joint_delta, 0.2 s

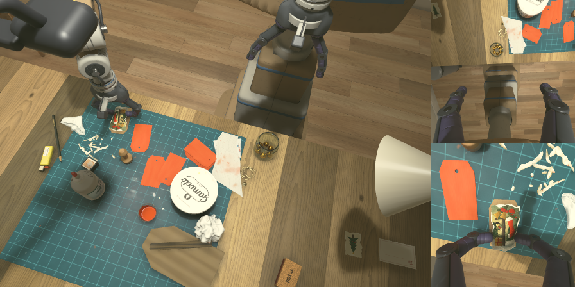R joints 89 50 -128 84 -50 2 -156, 377 -434 12, 0 -1 -100, 21 -98 1, 32, tips 0 -24 129, 0 25 130. L joints 118 -14 -92 91 -80 26 -73, 283 -29 280, 0 0 -100, 0 -100 0, 126, tips 0 75 146, 0 -74 147. Torso joints 509. Camera 709 -76 716, -42 -8 -90, -29 96 4

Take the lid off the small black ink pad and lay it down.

R487493499487509500497501t500500500i500500500
